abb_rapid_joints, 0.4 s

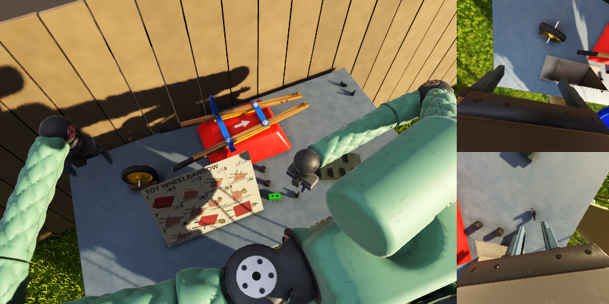R joints 60 42 -101 135 -128 85 -20, 413 -79 108, 0 0 -100, -89 -45 0, 34. L joints 87 85 -85 110 90 -92 25, 628 601 404, 0 0 -100, 0 -100 0, 110. Torso joints 793. Base. Camera -5 283 1303, 49 -11 -87, -35 -93 -8
T_ROB_R: MoveAbsJ [59.9,42.0,-100.7,135.1,-128.2,85.2,-19.8], vmax, fine, tool0;
T_ROB_R: g_MoveTo 33.8;
T_ROB_L: MoveAbsJ [86.5,85.1,-84.6,110.5,90.1,-91.7,25.4], vmax, fine, tool0;
T_ROB_L: g_MoveTo 110.0;
Set_torso [793.0];
Set_base [0.0,0.0,0.0];

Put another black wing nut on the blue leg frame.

T_ROB_R: MoveAbsJ [56.8,41.6,-103.2,131.1,-132.8,81.7,-21.8], vmax, fine, tool0;
T_ROB_L: MoveAbsJ [86.5,85.2,-84.6,110.6,90.1,-91.7,25.4], vmax, fine, tool0;
